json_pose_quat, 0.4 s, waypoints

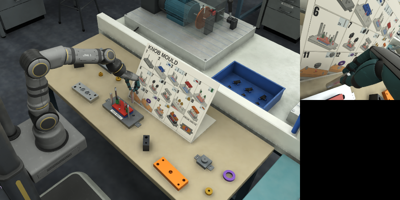R 461 -110 125, 0 0 -100, 64 -77 0, 5, tips 12 30 105, 17 49 107, 3 47 106. Base. Camera -244 -941 1151, 49 50 -71, 71 -70 0
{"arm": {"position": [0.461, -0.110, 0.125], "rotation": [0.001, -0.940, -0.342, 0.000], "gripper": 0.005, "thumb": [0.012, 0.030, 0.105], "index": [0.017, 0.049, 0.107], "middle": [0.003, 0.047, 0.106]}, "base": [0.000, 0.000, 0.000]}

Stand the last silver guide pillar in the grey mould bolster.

{"arm": {"gripper": 0.000, "thumb": [0.011, 0.036, 0.104], "index": [0.017, 0.046, 0.105], "middle": [0.003, 0.044, 0.104]}, "base": [0.000, -0.058, 0.001]}
